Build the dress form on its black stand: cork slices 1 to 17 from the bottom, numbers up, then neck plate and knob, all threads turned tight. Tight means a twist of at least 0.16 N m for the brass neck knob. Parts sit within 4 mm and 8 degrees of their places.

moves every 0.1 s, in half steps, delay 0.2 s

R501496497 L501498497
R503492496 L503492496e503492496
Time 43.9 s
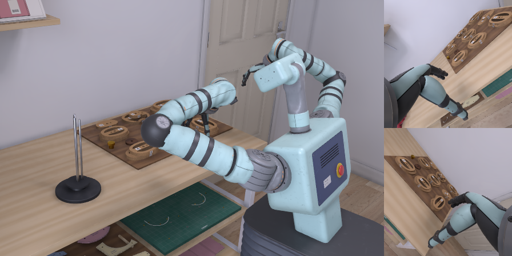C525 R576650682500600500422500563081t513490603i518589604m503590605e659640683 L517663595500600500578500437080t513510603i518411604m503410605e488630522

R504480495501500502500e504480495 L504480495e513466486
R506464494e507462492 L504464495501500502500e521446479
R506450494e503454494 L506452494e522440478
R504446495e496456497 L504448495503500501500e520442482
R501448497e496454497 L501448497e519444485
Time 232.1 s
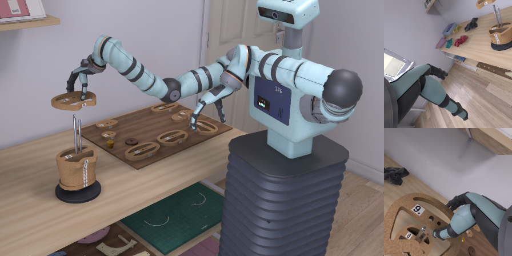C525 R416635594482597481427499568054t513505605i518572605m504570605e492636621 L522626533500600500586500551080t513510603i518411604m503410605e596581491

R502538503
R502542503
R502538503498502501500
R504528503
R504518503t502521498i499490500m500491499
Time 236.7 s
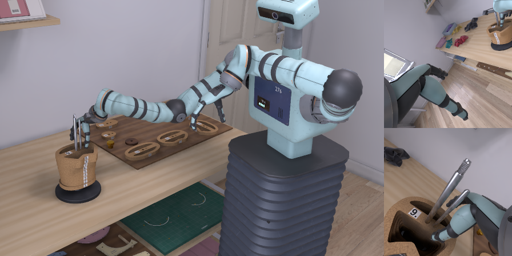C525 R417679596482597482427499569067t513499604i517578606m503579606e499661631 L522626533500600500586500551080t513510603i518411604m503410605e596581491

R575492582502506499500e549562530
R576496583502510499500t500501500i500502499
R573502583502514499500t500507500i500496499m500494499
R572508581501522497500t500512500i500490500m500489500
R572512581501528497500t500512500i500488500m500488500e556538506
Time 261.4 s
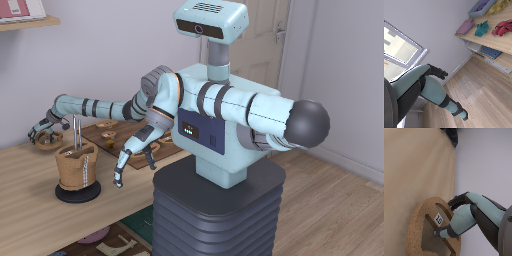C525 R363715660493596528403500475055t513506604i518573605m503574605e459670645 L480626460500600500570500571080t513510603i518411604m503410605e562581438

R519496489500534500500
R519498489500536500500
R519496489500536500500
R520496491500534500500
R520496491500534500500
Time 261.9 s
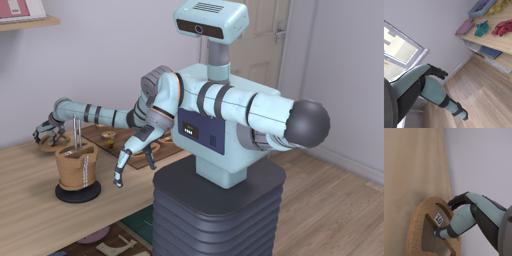C525 R368715657502596528400500509055t513506604i518573605m503574605e463676640 L480626460500600500570500571080t513510603i518411604m503410605e562581438

R520496491500536500500
R518498492502534499500
R518500492502532499500
R514512492500524500500
R509522495500514500500
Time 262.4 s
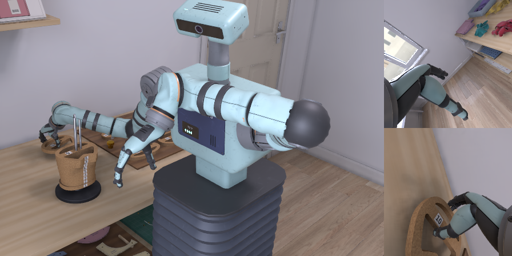C525 R373715655511596526409499541055t513506604i518573605m503574605e463683631 L480626460500600500570500571080t513510603i518411604m503410605e562581438

R506524499500506500500
R503518501500502500500t500517499i499490500m501493500
R503510501t500506500i500497500m500498500
R503502501t500499500i500501500m500501500
R502498499t500499500i500501500m500501500
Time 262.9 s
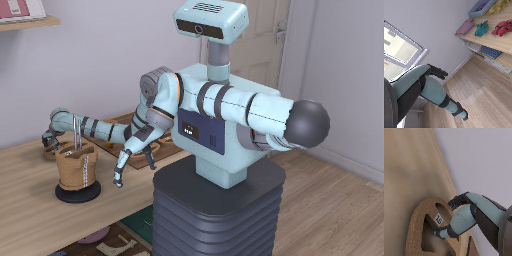C525 R375721654514596524415500552055t513506604i518573605m503574605e462685627 L480626460500600500570500571080t513510603i518411604m503410605e562581438

Rt500499500i500502500m500502500
Rt500498500i500502500m500502500
Rt500493500i500506500m500505500
Rt500493500i500506500m500506500
R503494501i500504500m500503500
R503476501t500499500i500501500
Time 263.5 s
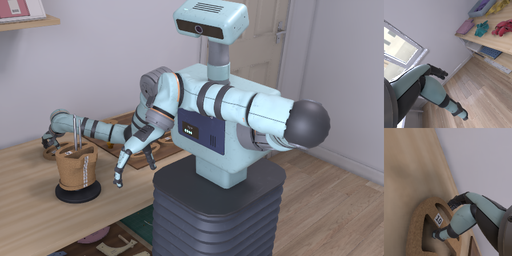C525 R375722654515596524415500552064t513502604i518577606m503578605e462685627 L480626460500600500570500571080t513510603i518411604m503410605e562581438

R503452501t500502500i500499500m500499500
R505448504491500505500t500503501
R507458508482502512500t500509501i500495501m500497500
R511472512475502516500t500501500i499500500m501500500
R512482514471502518500t500506500i500497500m500498500
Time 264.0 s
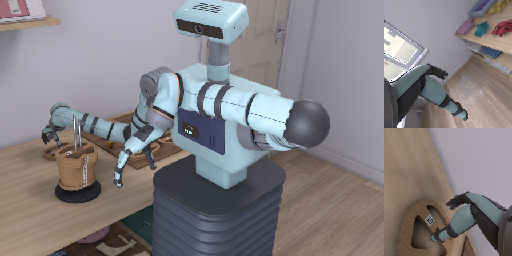C525 R375714654513597522415500552070t513498605i518580606m503581606e462685627 L480626460500600500570500571080t513510603i518411604m503410605e562581438

R510486515470502519500t500497499i500502499m500499500
R510486515468500520500i500500499m500499500
R512488518470500519500i500501500
R516492521473502517500
R519500526480502513500
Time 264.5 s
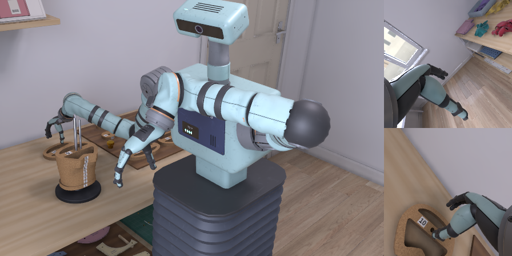C525 R377710657496600495415500553065t513501605i518579605m503579606e467685630 L480626460500600500570500571080t513510603i518411604m503410605e562581438

R521508530489502509500
R516506521495500503500
R507500508498500501500
hold
hold
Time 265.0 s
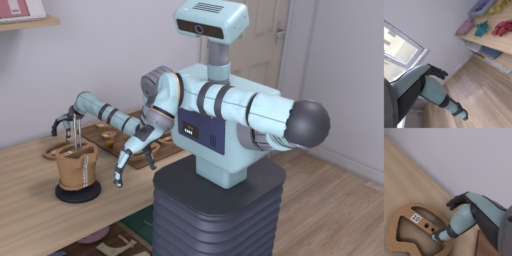C525 R380711663486597479416500554067t513500604i518579606m504579606e473684633 L480626460500600500570500571080t513510603i518411604m503410605e562581438

hold
hold
hold
R503518501
R503538501500498500500
R502536499
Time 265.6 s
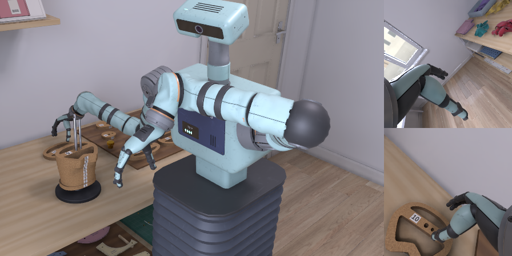C525 R380711663486597479416500554067t513500604i518579606m504579606e473684633 L480626460500600500570500571080t513510603i518411604m503410605e562581438

R502528499t500502500i500498500m500498500
R503522501t500504501i500499500m500499500
R503516501t500510501i500496501m500497500
Rt500502500i500501500m500500499
R502498499t500505500i500497500m500498500
